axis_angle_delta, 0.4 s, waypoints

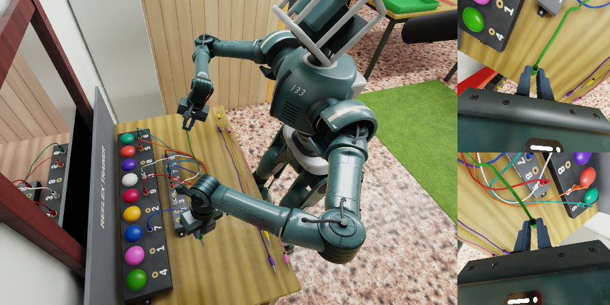R 440 -157 193, 32 -11 -94, 88 -33 34, 12. L 488 289 191, 13 4 -99, -94 -31 -14, 12. Base. Camera 511 611 930, -20 -61 -76, -96 29 2

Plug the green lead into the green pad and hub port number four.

right position: 7.4 11.1 0.8; rotation: 0.77 -0.29 -0.57 26.2; gripper: 0.0
left position: 10.3 2.2 0.7; rotation: -0.90 -0.30 0.32 20.9; gripper: 0.0
base: 0.0 0.0 0.0
